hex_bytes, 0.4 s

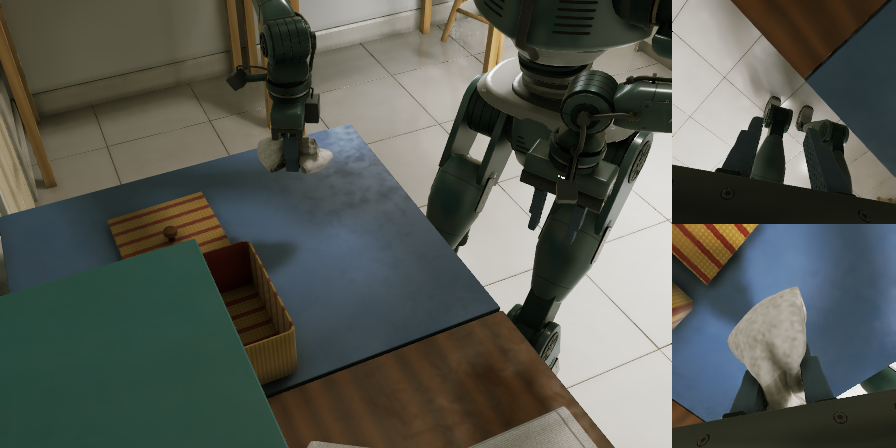R -78 716 953, 0 100 0, 6 0 100, 27. L 296 696 757, -3 100 2, -83 -3 55, 41. Base. Camera 865, -1 67 74, 100 1 0

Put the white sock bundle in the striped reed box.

800800800800800800C0A8008008008008008009F985D828963
